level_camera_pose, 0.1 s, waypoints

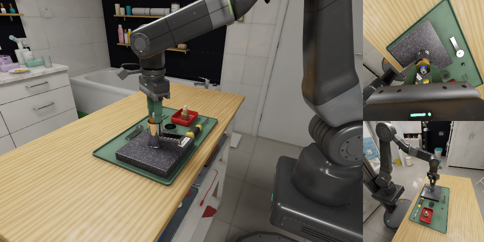R -76 280 559, 0 100 0, -55 0 83, 33. Base. Camera 419, 1 47 88, 100 -3 0
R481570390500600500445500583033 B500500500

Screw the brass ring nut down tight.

R481570390500600500493500600047
